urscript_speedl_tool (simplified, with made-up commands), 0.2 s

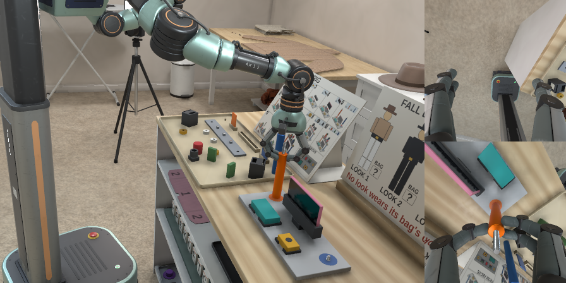R 230 511 1047, 0 100 0, -94 0 34, 17, tips 0 -17 129, 12 17 130, -12 17 130. L -132 426 1866, 0 100 0, 60 0 -80, 126, tips 0 75 145, 12 -74 147, -12 -74 147. Base. Camera 643, 3 41 91, 100 -8 0

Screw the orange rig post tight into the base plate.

right: speedl(in_tool([0.008, -0.001, 0.001, 0.02, 0.00, 2.05]), a=5)
right: rq_move(251)
right: set_thumb([0.000, 0.000, 0.000])
right: set_index([0.000, 0.000, 0.000])
right: set_middle([0.000, 0.000, 0.000])
left: speedl(in_tool([0.000, 0.000, 0.000, 0.00, 0.00, 0.00]), a=5)
left: rq_move(0)
left: set_thumb([0.000, 0.000, 0.000])
left: set_index([0.000, 0.000, 0.000])
left: set_middle([0.000, 0.000, 0.000])
set_base([0.000, 0.000, 0.00])
